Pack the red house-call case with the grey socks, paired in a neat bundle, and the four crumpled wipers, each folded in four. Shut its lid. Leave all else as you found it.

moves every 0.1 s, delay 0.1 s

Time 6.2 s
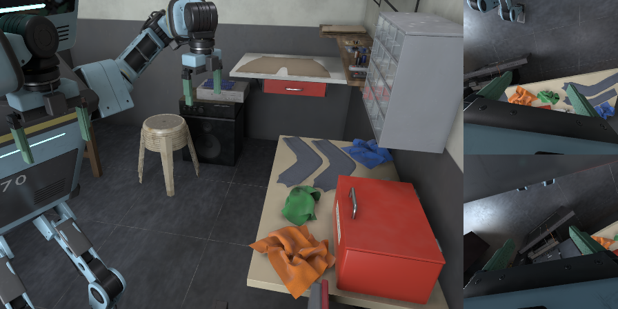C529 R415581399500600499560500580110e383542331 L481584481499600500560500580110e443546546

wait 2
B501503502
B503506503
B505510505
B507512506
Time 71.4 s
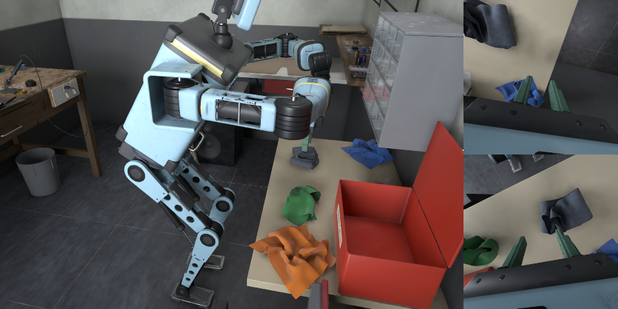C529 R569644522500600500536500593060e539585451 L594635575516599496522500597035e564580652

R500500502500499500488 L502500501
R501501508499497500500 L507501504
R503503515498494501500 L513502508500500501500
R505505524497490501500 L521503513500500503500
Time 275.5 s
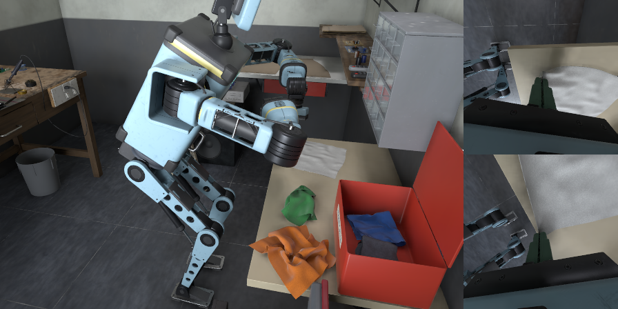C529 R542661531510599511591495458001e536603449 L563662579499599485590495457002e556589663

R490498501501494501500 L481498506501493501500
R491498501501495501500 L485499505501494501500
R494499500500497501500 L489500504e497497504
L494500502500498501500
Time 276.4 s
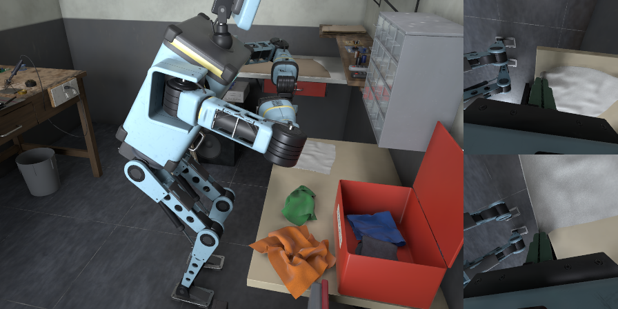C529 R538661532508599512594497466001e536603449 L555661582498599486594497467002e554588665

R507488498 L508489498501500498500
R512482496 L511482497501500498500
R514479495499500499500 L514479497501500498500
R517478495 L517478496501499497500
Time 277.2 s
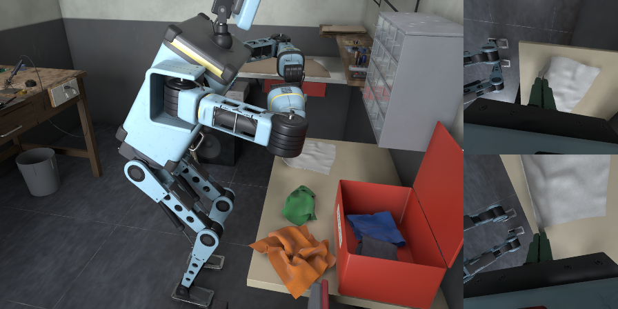C529 R550647529510599511594494466001e536593446 L567647579507599488594490467002e557582661

R526490493499501498500e500489498 L527489493500499495500e506491492
R526495493499501498500e500494499 L527494493501500494500
R528501492499500498500e500499500 L528500493501500494500
R529504492499500498500e500501500 L529504493500499495500
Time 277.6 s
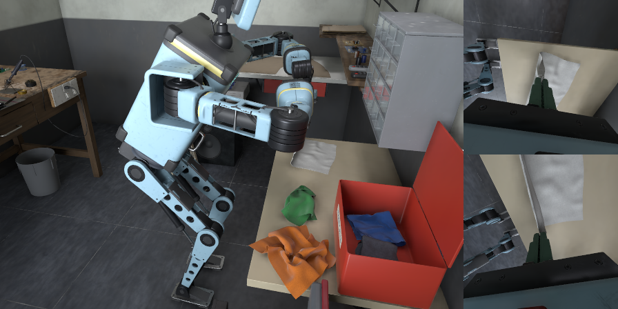C529 R561644526513599510593491465001e536590446 L579644576514598489593483467002e560579657

R528505493500501497500e500500500 L529505493500499495500
R525509494e500503500 L526509494501500495500
R524514494499500498500 L524513494501500496500
R523518494499500498500 L523516494501500496500
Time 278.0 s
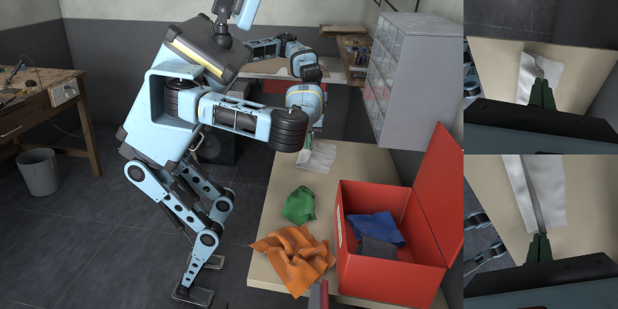C529 R573647522516598510593489465001e536592446 L590647573521597490592477467002e563581652

R521518494499500498500 L521517495501500496500
R516514496499500498500 L516514496500500497500
R511510498 L512509497500499497500
R506506499 L506505499
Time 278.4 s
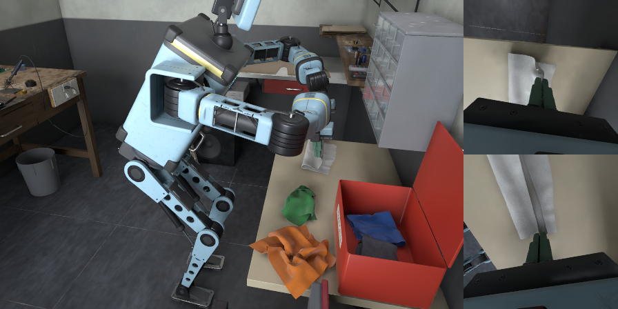C529 R581653520518598508593486465001e537595448 L598654570525596490591473467002e566584649

R502502499500500499500
hold
hold
hold
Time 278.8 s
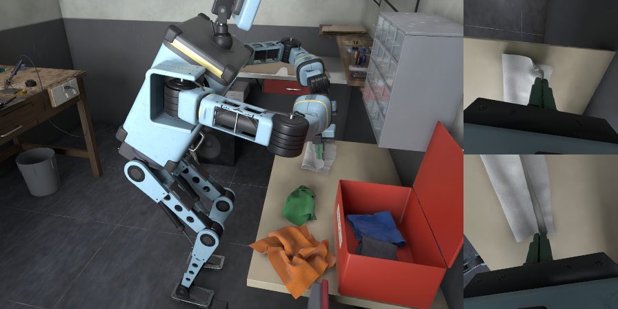C529 R582654520519598508593485465001e537595447 L599654570526596491590472468002e566585648

hold
hold
hold
hold
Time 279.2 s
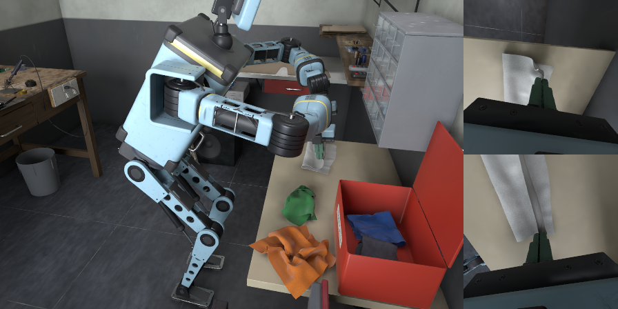C529 R582654520519598508593485465001e537595447 L599654570526596491590472468002e566585648

hold
hold
hold
hold
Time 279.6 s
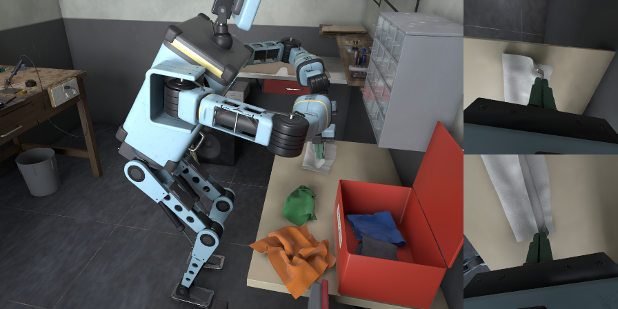C529 R582654520519598508593485465001e537595447 L599654570526596491590472468002e566585648

hold
hold
hold
R503503499500501501500 L504503499499501500500
R506507497500501502500 L507507498
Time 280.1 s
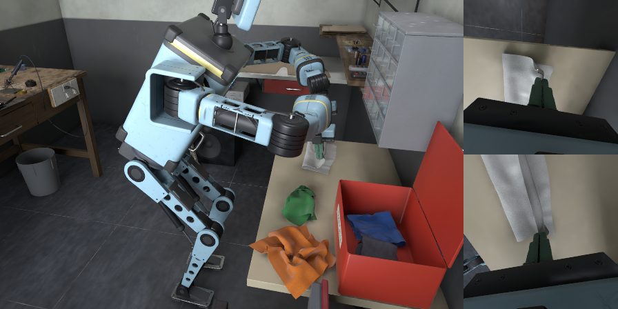C529 R582654520519598508593485465001e537595448 L599654570526596491590472467002e566585648

R509511496501500503500 L510511496498501500500
R511513495501500503500 L512514496498501499500
R509515496501501503500 L512516496498501499500e502505496
R505517497501500503500 L510516497
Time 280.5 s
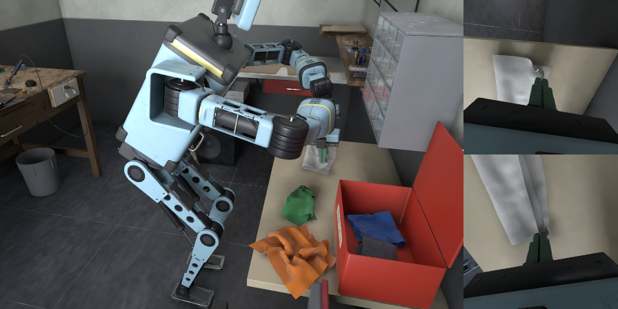C529 R586659518515598509593490464001e537598449 L604660568526596488590471467002e567588646

R503514498501500503500 L507514498
R502510499501500502500 L504510499
R501505500 L502504500
hold
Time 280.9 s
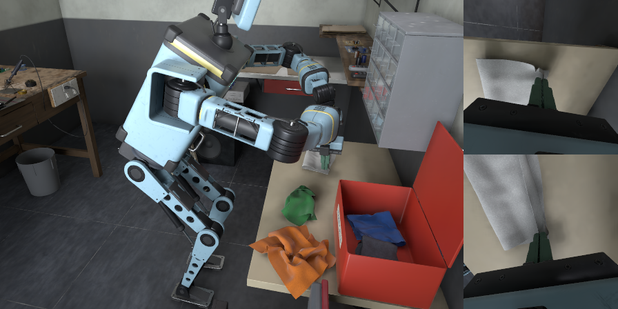C529 R587664518511599511593494464001e537601450 L606665567526596487590471466002e567590645

hold
hold
R501500499500500500525 L502500500500500500524
R502499499 L503499500
R503499499 L503499499
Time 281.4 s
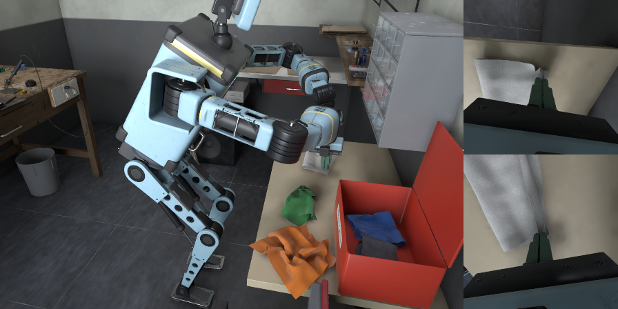C529 R588665518511599511593493464009e537601450 L607665567526596487590471466011e567590644

R503499500 L503498499
hold
hold
hold
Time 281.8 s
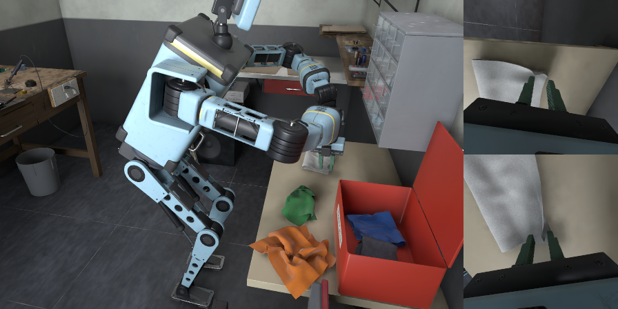C529 R588664517511599511593493464026e537601450 L608664567526596487590471467026e568589644

hold
R505497498499500498500 L504494499499499498500
R509492496498501497500 L506488500498497496500
R504483495498502496500 L501481502498494497500
R497476495499504496500 L495477505498491499500
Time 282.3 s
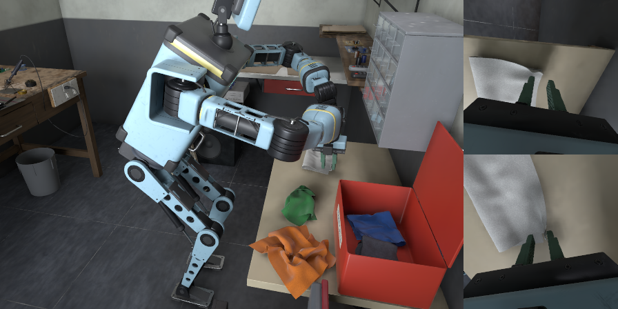C529 R591661516515598509592489463026e537598449 L609660567530594486590467471026e567588646

R492478494499506498500 L491482506497489501500
R491482495500508499500 L490490505497487502500
R491486494501510499500 L491495505497486503500
R491488494501511499500 L491494504496486504500e497496506
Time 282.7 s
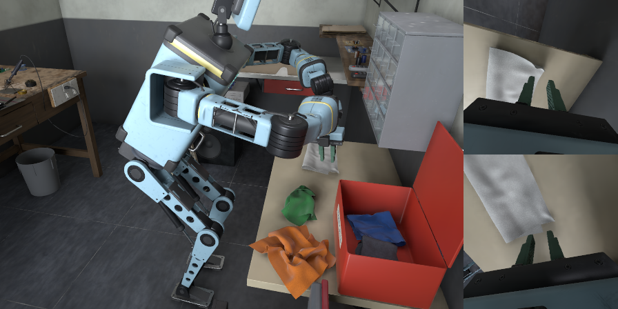C529 R587652514519598507587486452026e535594445 L605654570531594488594468490026e565586649

R490489493500511500500 L490494504496486504500
R490489494501511500500 L491494505496486503500
R490490494501511500500 L491495505496486503500
R491490493501511500500 L491495504496486503500
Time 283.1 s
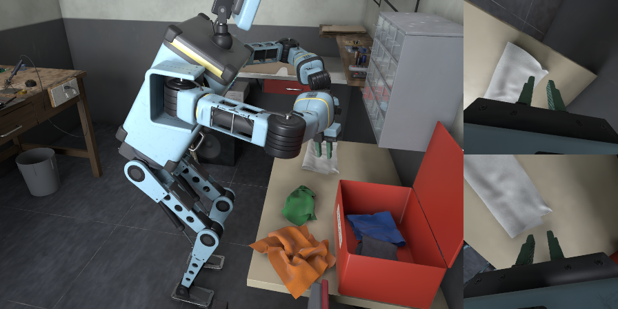C529 R582648511521598505578486438026e533593441 L601651572529595488595473512026e564585652

R493491495501509500500 L492496503497489503500
R495494496500506500500 L495497502498493502500
R497497499 L497498501
L499499501500499500500
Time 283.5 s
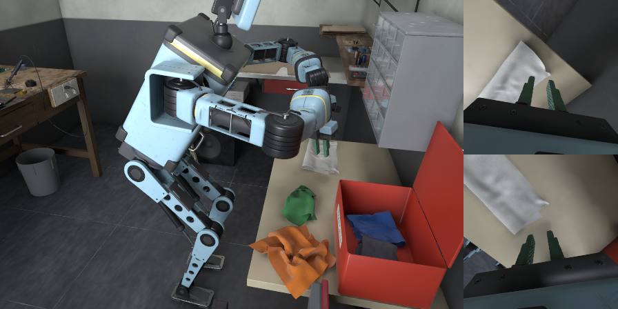C529 R580645509522598503571487431026e532591440 L599650573527595488594476524026e563585653

R500500500 L500500500
hold
R500501500500501500500 L500501500500500500510
R501502501501504500500 L500501501499497501500
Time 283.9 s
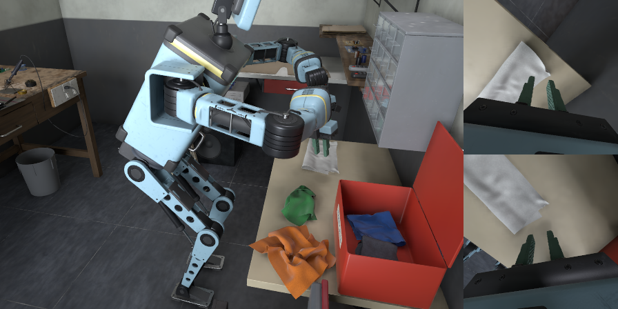C529 R580645509522598503571487431026e532591440 L599650573528595488594476525033e563585653

R503503502502508500500e502500503 L500501502498494502500
R505504502503513499500 L500500502497491502500
R506506503504517499500 L500501502497488503500
R506507503504519500500 L500501503497487503500
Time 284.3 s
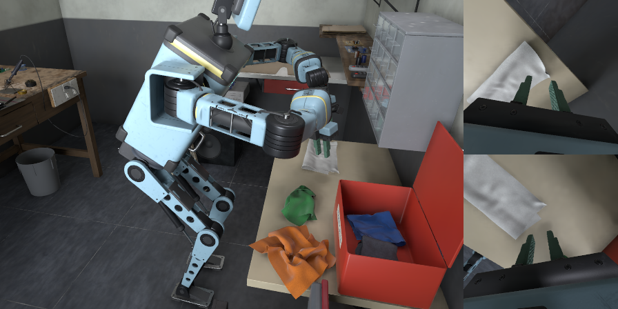C529 R582647510523597503557489419026e533593441 L599650574526596488590480538036e563586653

R506506503504519499500 L500501503496487503500e499499501
R506506503504518499500 L500502503496487503500
R506506503504518499500 L500501503496487503500
R506507503504518499500 L500501503496487503500
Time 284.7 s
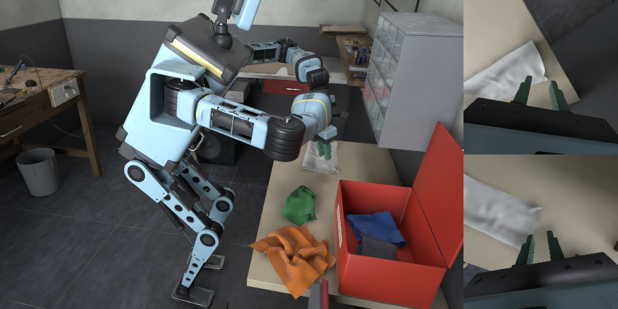C529 R585649512525597502532494406026e534596443 L599651575524596488582487556036e562587654

R505507503505518499500 L500501503496487503500
R506506503504518499500 L500502502496487503500
R507506503504518499500 L500502502496487503500
R510509504503518499500 L500501503496487503500
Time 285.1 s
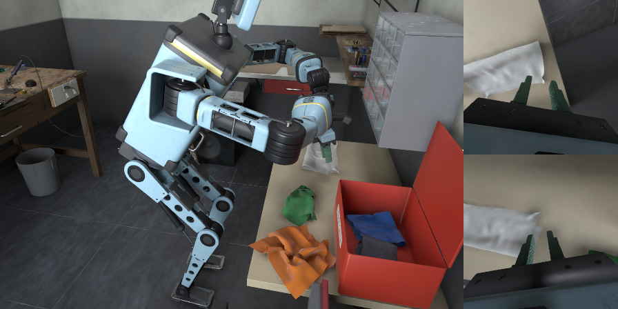C529 R587652513527596501506500400026e535599445 L599651576522597487570494571036e561588656

R513511504502519499500e506504513 L500501503496487503500
R513511504502519499500 L500502503496487503500
R513511504502518499500 L500502503496487503500
R513511504501518500500 L500501502496487503500
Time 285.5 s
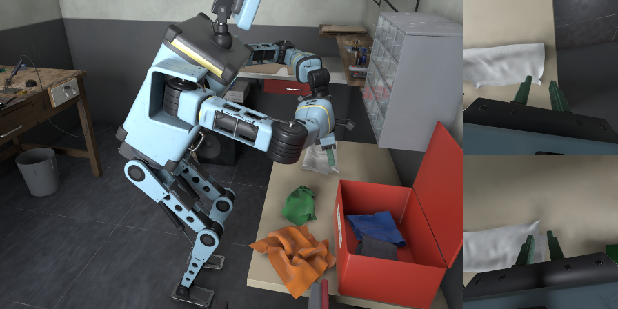C529 R593657515528596497478503403026e537602451 L599652577520597485554501584036e560589657

R513510504501518499500 L500501502496488502500
R510508504501515499500 L500501502497490502500
R507506502501510499500 L500500501498493502500
R504503501 L500500500
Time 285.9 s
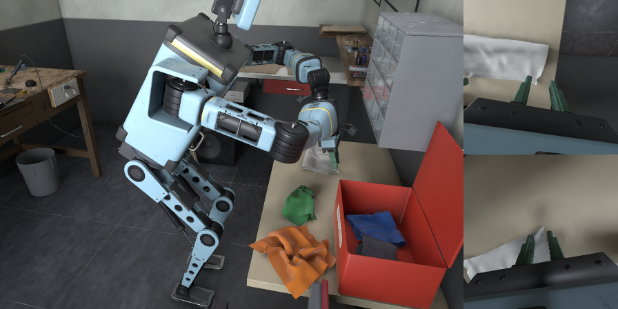C529 R597661516528596492457505410026e539605457 L599652578519597484541507591036e560590658

R501501500500501500500 L500500500500499500500
Le501496499
hold
hold
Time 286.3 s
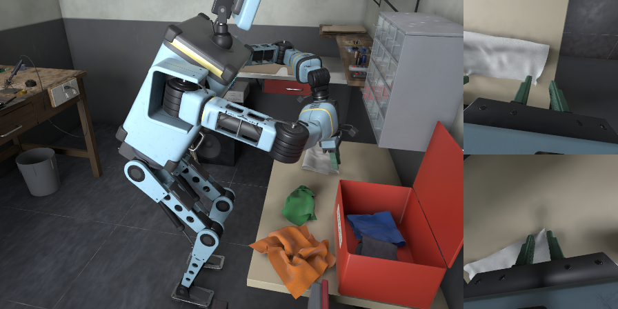C529 R598661516528596491456505410026e539605457 L599652578520597484540507591036e560589658

R500506500
R501512500
R500515500
R500513499
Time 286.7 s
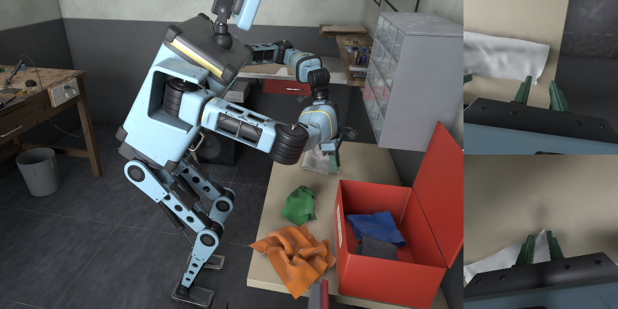C529 R598665516528596491456505410026e539607458 L599652578520597484540507591036e560589658

R500509499
hold
hold
hold
R500503500501500500474
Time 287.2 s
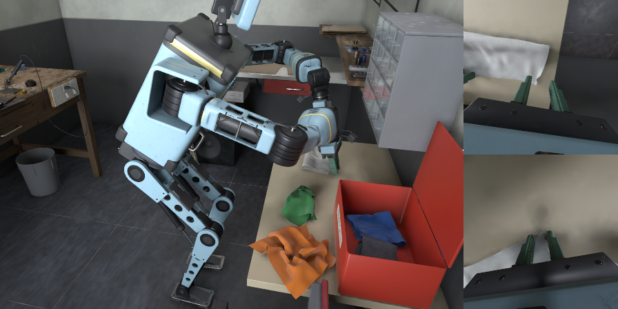C529 R598666516528596491456505410026e539608458 L598652578520597484540507591036e560589658

hold
hold
hold
hold
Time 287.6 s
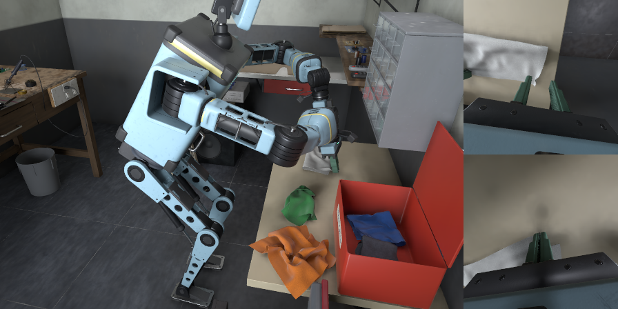C529 R598666516528596492456506410002e539608457 L598652578520597484540507591036e560589658

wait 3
R498500500499499500500
R496498501499498500500
R493495501500496500500
R490494502501495501500
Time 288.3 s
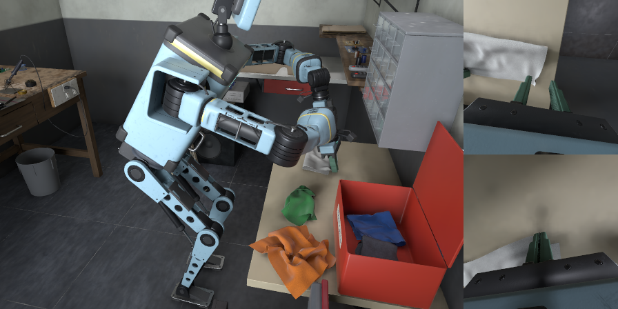C529 R596665516528596493459505409002e538607456 L599652578519597484540507591036e560589658

R488495503501495501500
R487497503500495502500
R486499503500495502500
R486499503501496502500
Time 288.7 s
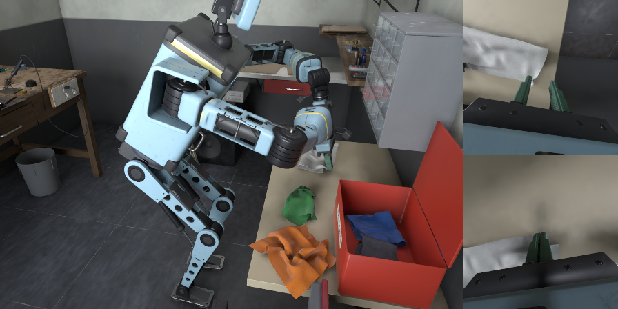C529 R591664517527596495466505406002e537607454 L599652578520597484540507591036e560589658

R489500502501496501500
R493500501
R496500501
hold
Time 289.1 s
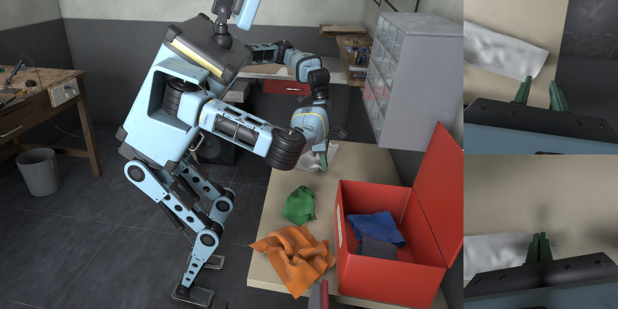C529 R587664518526596497469506405002e536607452 L599652578520597484540507591036e560589658

R500500500
hold
R500499500500499501500
R501496500500500502500
R502491501501501502500
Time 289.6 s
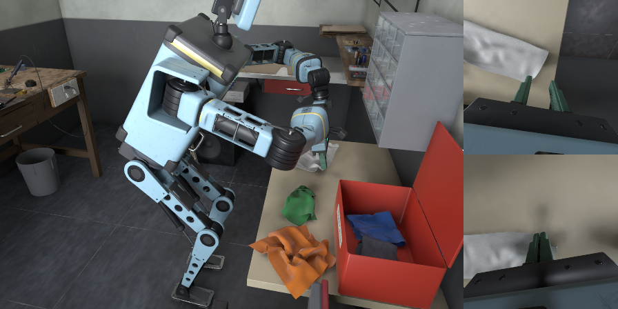C529 R587663518525597497469505405002e537607453 L599652578520597484540507591036e560589658

R501487502501503503500
R500484503501504504500
R497484505501504505500
R494484506502504505500e504490503
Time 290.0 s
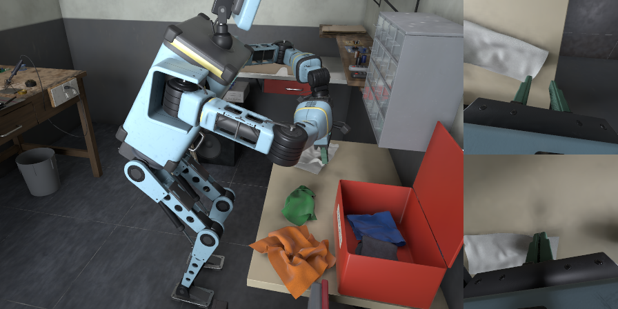C529 R587657520519598498464505407002e538604454 L599652578520597484540507591036e560589658

R491485507502504504500
R490486507502504504500
R488490508501504504500
R485494509501505504500
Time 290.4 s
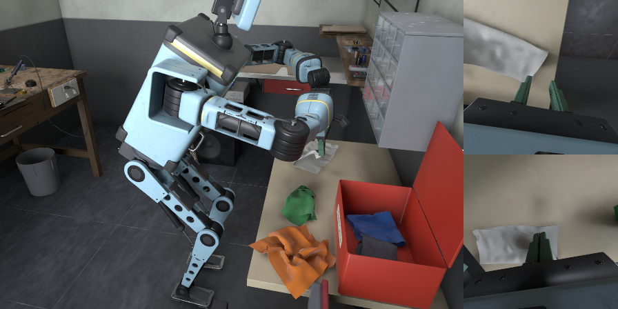C529 R583651523514599500458505409002e539601455 L599652578520597484540507591036e560589658

R483496510501505503500
R484496510502504503500
R488497508502503503500
R491498505501502502500
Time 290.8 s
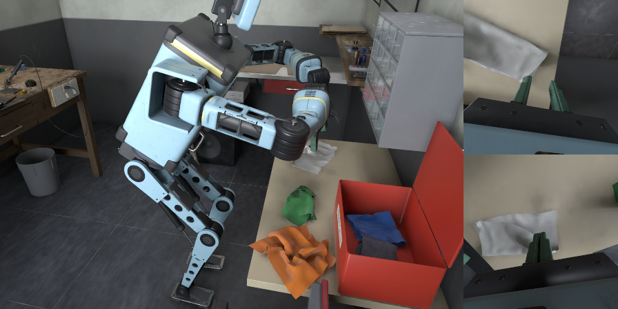C529 R576649527509600501452506412002e540602457 L599652578520597484540507591036e560589658

R495499503
R499500501500501501500
hold
hold
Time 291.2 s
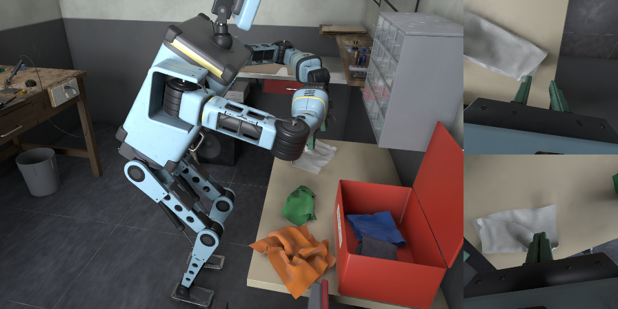C529 R575649527508600501451505413002e540602457 L599652578520597484540507591036e560589658

R500500500
R500500499
R501503496501500498500
R503505493501501496500
R504508489502502495500
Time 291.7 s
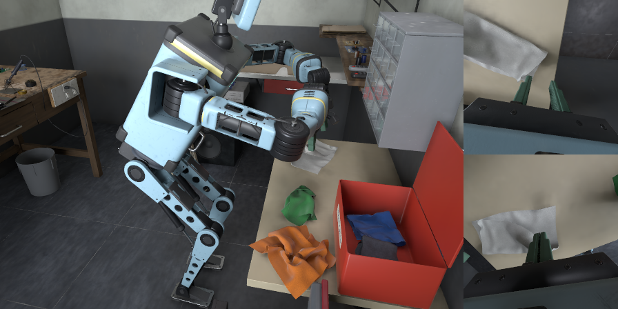C529 R576650526511599502451507413002e539603455 L599652578520597484540507591036e560589658

R504510486502503494500
R505512485503503494500
R505513486503502494500
R505514487503501495500
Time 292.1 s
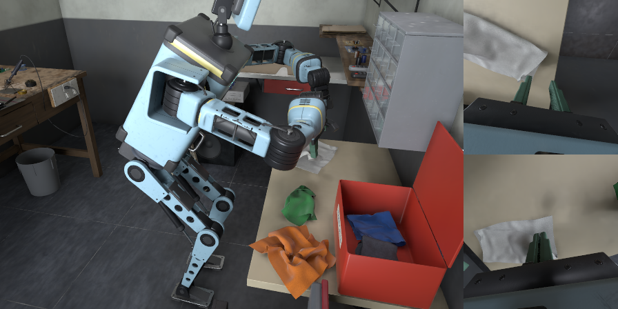C529 R578655520520598505449515416002e534606448 L599652578520597484540507591036e560589658

R504515488503501495500
R503517491502501496500
R503517494
R502514497501500499500
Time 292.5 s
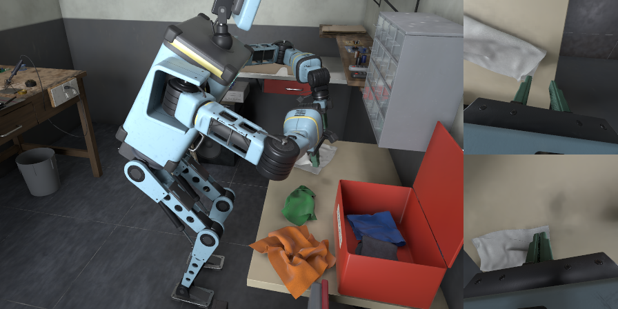C529 R579662516525597508449520416002e530611443 L599652578520597484540507591036e560589658

R501510499
R500505500
hold
hold
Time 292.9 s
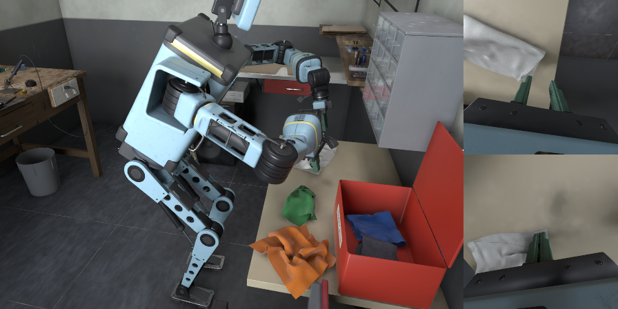C529 R579665516525596508449521417002e530612443 L599652578520597484540507591036e560589658

hold
R499499499500500500522
R499499497
R498498496
R498498497
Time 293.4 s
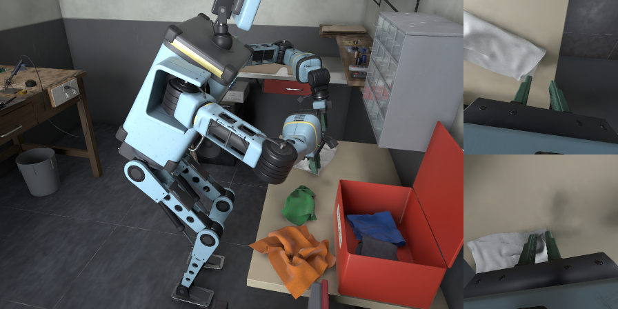C529 R579665515525596508449521416024e529612442 L599652578520597484540507591036e560589658

hold
hold
hold
R497497495498500501500
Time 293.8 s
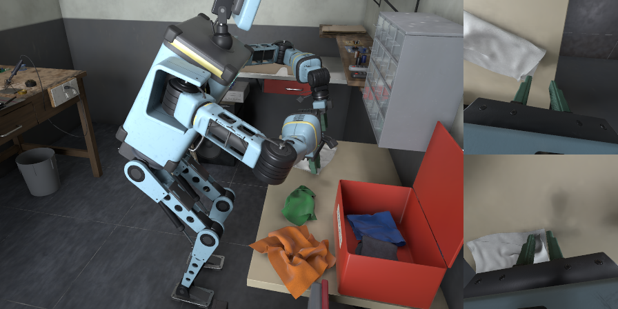C529 R579664514525596509449521417024e529612442 L599652578520597484540507591036e560589658

R494492491496501502500
R494484491496500502500
R495478493497499502500e503484496
R495475492498499502500e502482495
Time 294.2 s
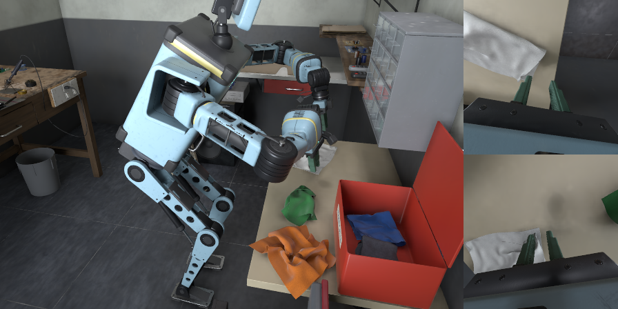C529 R576658511523597504449515416024e529607440 L599652578520597484540507591036e560589658

R495475492498499502500
R495475492498498502500
R494476491498498501500
R495480493498499501500
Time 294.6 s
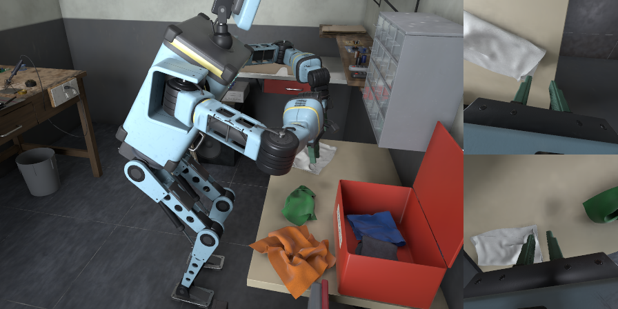C529 R574647507521598502450512414024e529601438 L599652578520597484540507591036e560589658

R497487495499499501500
R499493498
hold
hold
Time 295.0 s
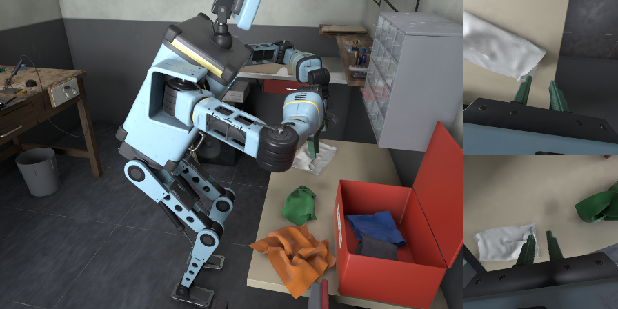C529 R573643506520598501451511413024e529599437 L599652578520597484540507591036e560589658

R498498493 L499503498500502500500
R495496485500499500500 L499507495500505500500
R492493477 L499511491500508501500
R490491472501499499500 L499513489501510501500
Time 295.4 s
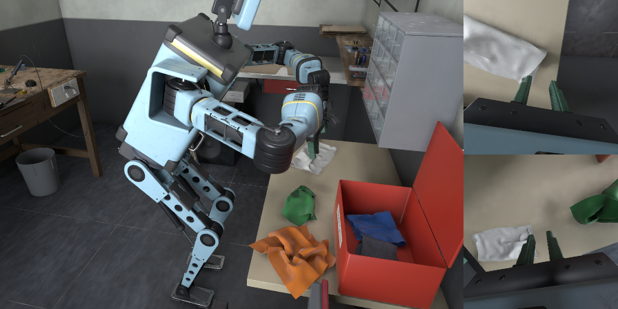C529 R571642500520598501452511413024e525598432 L598655576518597483546507588036e561590657

R490490470501499499500 L499514489501510500500
R489490470501499500500 L498515489500510500500
R489490470501498500500e473491475 L499518491500507501500
R490491471 L499520493500505500500
